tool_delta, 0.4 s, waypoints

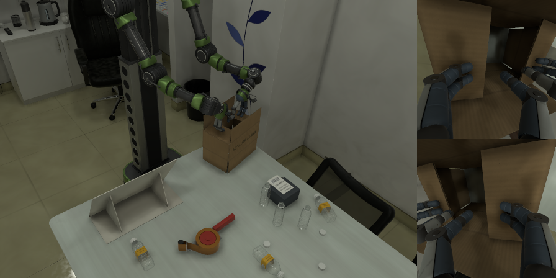R 115 1135 1555, 22 94 26, -60 34 -72, 47, tips 0 -33 146, 12 31 146, -12 31 146. L 186 1135 1649, -22 94 -26, -60 -34 -72, 48, tips 0 33 146, 12 -32 146, -12 -31 147. Base. Camera 2131, 1 62 78, 100 -2 0

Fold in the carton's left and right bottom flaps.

R499502477504501501496t500503500i500498500m500496500 L505506479496500500501t500502500i500500500m500499500 B500500500
